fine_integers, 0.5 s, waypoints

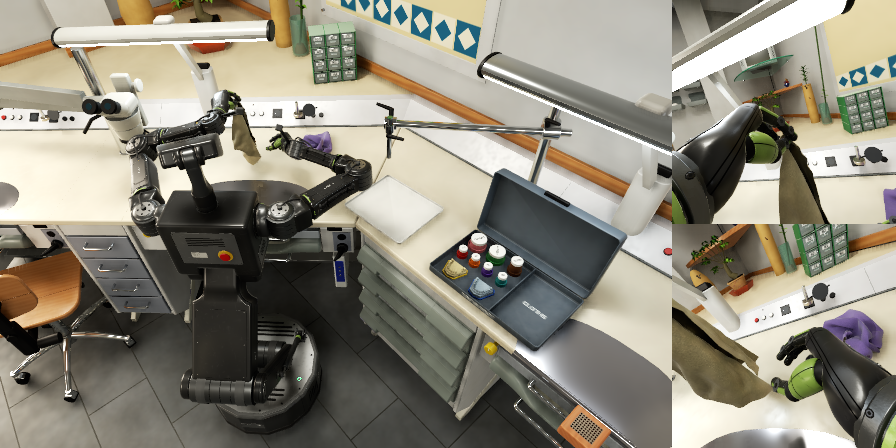R 572 -67 146, 22 84 -50, 97 -26 0, 27, tips 15 26 124, 24 69 125, 6 68 125, -10 40 67, -21 39 60. L 579 41 339, 76 -19 -62, -64 -31 -70, 0, tips 19 -54 119, 31 -56 126, 5 -43 120, -10 -43 56, -22 -42 51. Base. Camera -938 -536 1235, 69 10 -71, 8 -99 -6
57208,-6654,14562,-18144,-13959,-10534,2736,1516,2589,12419,2363,6854,12549,609,6795,12537,-978,4022,6663,-2142,3893,6004,57948,4116,33908,-19925,15761,-11219,0,1872,-5435,11939,3084,-5566,12591,478,-4313,12038,-1036,-4308,5609,-2195,-4168,5100,0,0,0

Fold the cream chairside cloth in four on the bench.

57532,-4650,14304,-18143,-13962,-10532,2780,1503,2595,12421,2367,6871,12524,611,6787,12540,-987,4100,6610,-2110,3919,6038,57954,4133,33905,-19927,15755,-11214,0,1959,-7481,10646,1996,-3727,11727,485,-3578,11553,-1055,-4336,5594,-2131,-4087,5127,-17,2,0
